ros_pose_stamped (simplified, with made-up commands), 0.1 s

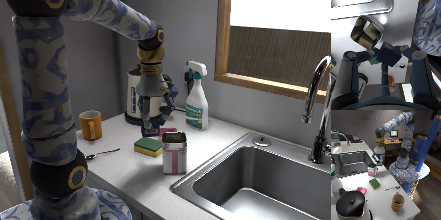R 379 46 1080, -1 1 -100, -81 58 1, 39, tips 0 -25 144, 26 12 146, -27 12 146. Camera -171 -519 1438, 68 63 -38, 68 -74 -2
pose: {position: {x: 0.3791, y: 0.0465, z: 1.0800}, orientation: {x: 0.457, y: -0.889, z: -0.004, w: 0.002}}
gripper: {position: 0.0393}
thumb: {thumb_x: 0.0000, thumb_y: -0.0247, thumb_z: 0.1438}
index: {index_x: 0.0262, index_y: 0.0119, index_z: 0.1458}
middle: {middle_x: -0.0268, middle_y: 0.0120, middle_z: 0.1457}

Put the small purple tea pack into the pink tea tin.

pose: {position: {x: 0.4097, y: 0.0238, z: 1.0788}, orientation: {x: 0.394, y: -0.919, z: -0.004, w: 0.002}}
gripper: {position: 0.0242}
thumb: {thumb_x: 0.0000, thumb_y: -0.0243, thumb_z: 0.1436}
index: {index_x: 0.0162, index_y: 0.0098, index_z: 0.1429}
middle: {middle_x: -0.0168, middle_y: 0.0099, middle_z: 0.1427}
